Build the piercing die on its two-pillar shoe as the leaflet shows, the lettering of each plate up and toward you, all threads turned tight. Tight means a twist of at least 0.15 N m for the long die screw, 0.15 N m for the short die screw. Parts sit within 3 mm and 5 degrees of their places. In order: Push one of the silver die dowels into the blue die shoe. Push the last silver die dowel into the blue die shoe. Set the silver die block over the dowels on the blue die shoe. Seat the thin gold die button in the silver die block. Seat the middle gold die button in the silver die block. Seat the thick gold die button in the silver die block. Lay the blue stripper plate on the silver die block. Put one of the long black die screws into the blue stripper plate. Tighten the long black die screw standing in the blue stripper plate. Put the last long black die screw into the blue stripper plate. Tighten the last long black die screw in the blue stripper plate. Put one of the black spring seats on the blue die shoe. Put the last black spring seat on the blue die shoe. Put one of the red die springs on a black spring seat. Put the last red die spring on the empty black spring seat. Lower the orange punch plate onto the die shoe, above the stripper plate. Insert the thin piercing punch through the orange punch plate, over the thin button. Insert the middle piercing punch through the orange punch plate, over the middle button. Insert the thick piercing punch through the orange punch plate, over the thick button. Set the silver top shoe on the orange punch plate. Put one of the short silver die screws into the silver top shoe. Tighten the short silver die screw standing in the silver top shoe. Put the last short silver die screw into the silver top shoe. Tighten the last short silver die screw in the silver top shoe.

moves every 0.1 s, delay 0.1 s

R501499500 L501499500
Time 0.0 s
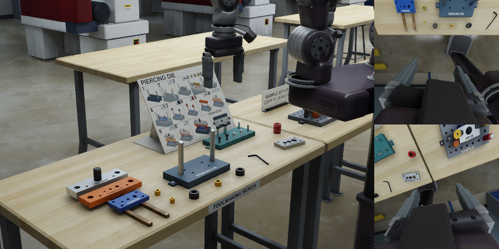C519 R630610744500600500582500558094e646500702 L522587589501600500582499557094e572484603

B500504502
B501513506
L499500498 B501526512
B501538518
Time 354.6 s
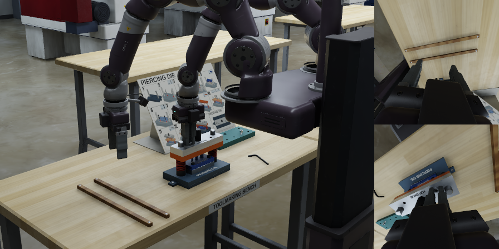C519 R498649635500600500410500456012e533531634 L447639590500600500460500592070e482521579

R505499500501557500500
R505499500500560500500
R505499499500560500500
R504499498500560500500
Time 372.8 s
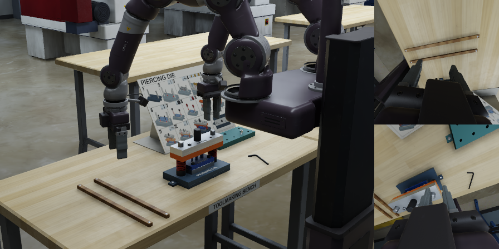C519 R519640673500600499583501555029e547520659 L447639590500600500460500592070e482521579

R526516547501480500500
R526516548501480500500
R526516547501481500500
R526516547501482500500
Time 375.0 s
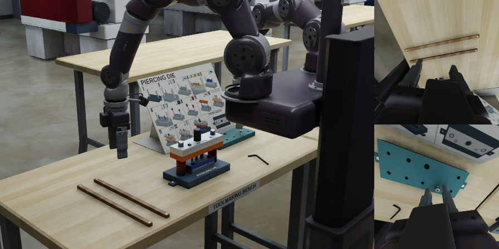C519 R550668732500600500525500597029e568553697 L447638590500600500460500592070e482521579

hold
hold
hold
R500505500
R500511500
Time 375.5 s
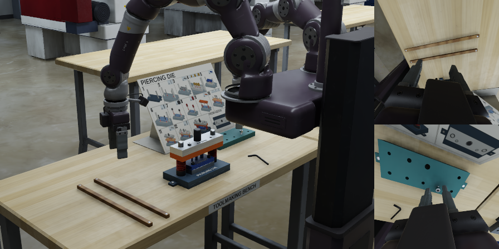C519 R550668731500600500525500597029e567553697 L447638590500600500460500592070e482521579

R501511500
R501508500
R500504500
hold
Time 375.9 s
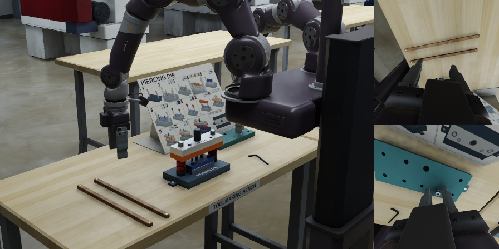C519 R549673732500600499525500597029e567558698 L447638590500600500460500592070e482521579

R501499499
R501499499501500501471
hold
R501499500500500500500
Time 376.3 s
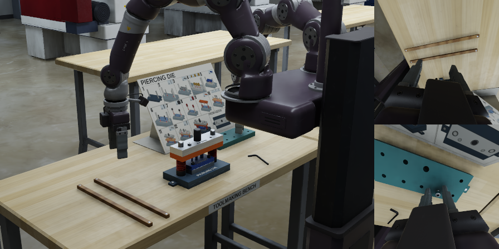C519 R549673732500600500525500597027e567558698 L447638590500600500460500592070e482521579

hold
hold
hold
R500491499
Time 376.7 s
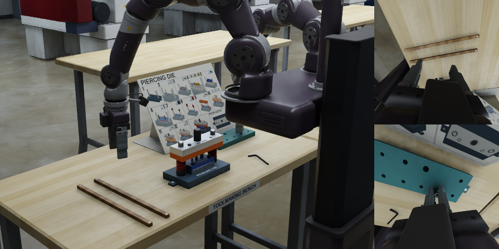C519 R549673732500600500525500597012e567558698 L447638590500600500460500592070e482521579

R500482499
R501474499500498500500
R500469496500495500500
R496464488500487500500
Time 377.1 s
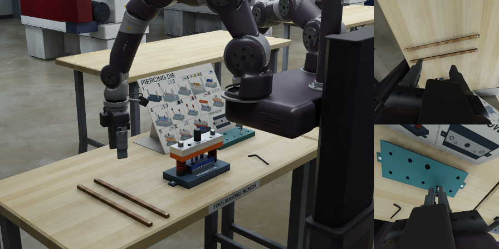C519 R549665732500600501523500597012e568552697 L447638590500600500460500592070e482521579

R492462478499477500500
R489467468499469499500
R487474463499464499500
R486482462499462500500
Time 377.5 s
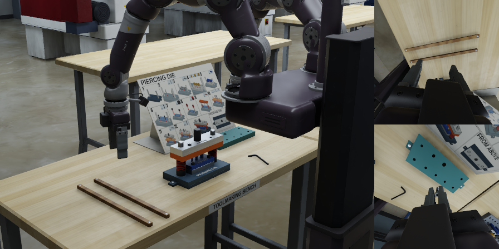C519 R545651721500600501487499599012e566536691 L447638590500600500460500592070e482521579

R486487464499462500500
R487489465499463500500
R488491466500463500500
R489492467500462500500
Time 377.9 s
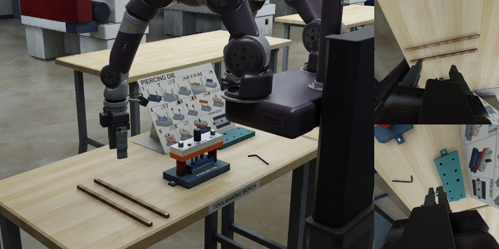C519 R539645706500600500437500577012e561528682 L447639590500600500460500592070e482521579

R489492468499462500500
R489492468499463500500
R488492469499463501500
R488492469499463500500
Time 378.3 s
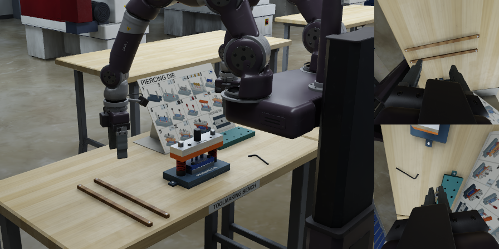C519 R534642693500600501405500532012e557523673 L447639590500600500460500592070e482521579

R489492468499463500500
R489491468500463500500
R488491467500463500500
R487491465499463500500
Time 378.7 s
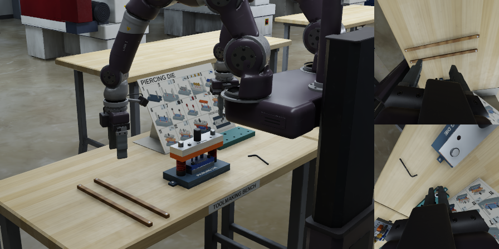C519 R529639679500600501403501477012e553519664 L447639590500600500460500592070e482521579

R486491463499463500500
R485491459499463500500
R484492457499464501500
R486499460499471501500
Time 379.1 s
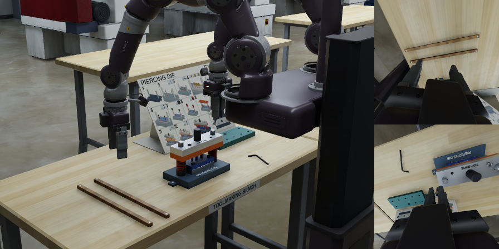C519 R522635662500600501429501429012e550515653 L447639590500600500460500592070e482521579

R489506468499479500500
R494510482499488500500
R498512493499495500500
R500509499
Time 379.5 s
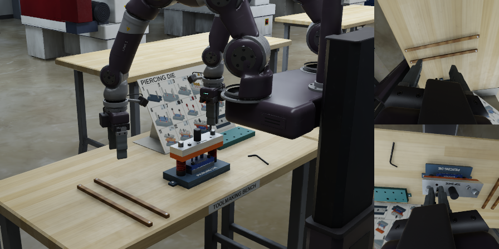C519 R518638651500600501451501413012e545517645 L447639590500600500460500592070e482521579

R501505500500499501500
hold
R502500499
hold
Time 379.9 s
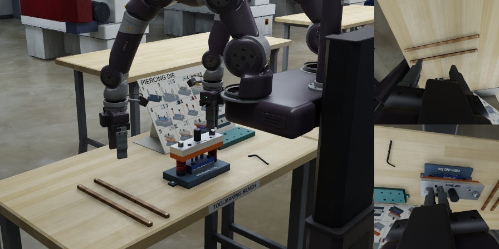C519 R517640651500600500452500412012e544519645 L447639590500600500460500592070e482521579

hold
hold
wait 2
R502500501
hold
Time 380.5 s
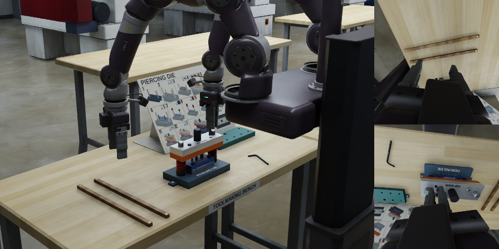C519 R517640651500600500452500412012e544519645 L447639590500600500460500592070e482521579

R502499501
hold
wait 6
R502501500501500499500
R502503501502501499500
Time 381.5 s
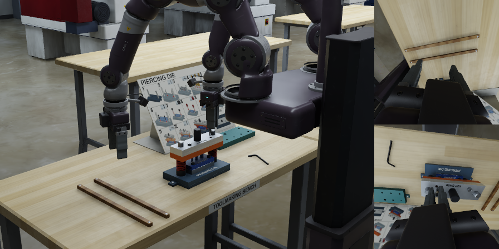C519 R518640651500600500452500412012e544519645 L447639590500600500460500592070e482521579

R502503501
R502502500
R502502500
R502503500
